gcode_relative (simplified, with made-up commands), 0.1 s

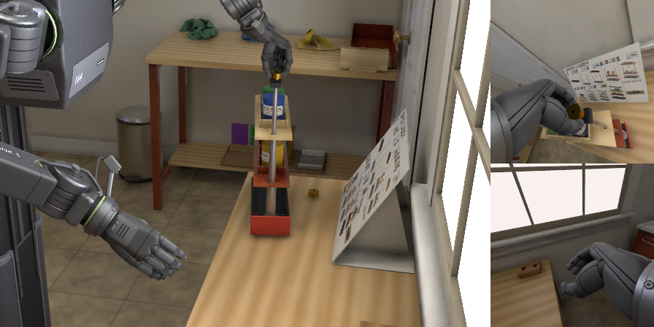R 371 -330 303, 46 54 -71, 77 -64 0, 24, tips 13 21 104, 18 58 106, 3 58 105, -11 58 103, -23 60 91. L 454 309 423, 0 0 -100, -79 -62 0, 24, tips 12 -21 104, 18 -57 106, 3 -58 105, -10 -53 103, -23 -56 92. Base. Camera 633 -1278 889, -14 91 -40, 99 16 2

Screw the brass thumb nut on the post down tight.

T2 G91 G1 X0.0 Y0.0 Z0.0 A0.0 B0.0 C-2.5 S8.3
T2 M100 (index) 0.3 1.2 -0.1
T2 M100 (middle) 0.0 1.4 0.1
